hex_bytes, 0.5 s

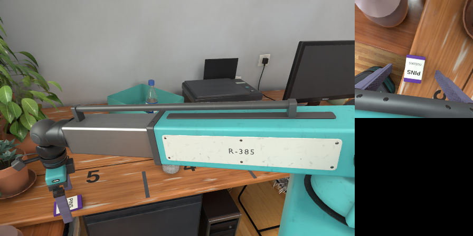R -342 598 492, 0 100 0, -40 0 92, 128. Camera 622, 1 49 87, 100 -3 0

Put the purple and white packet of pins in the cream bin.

7FD80584780080080050A
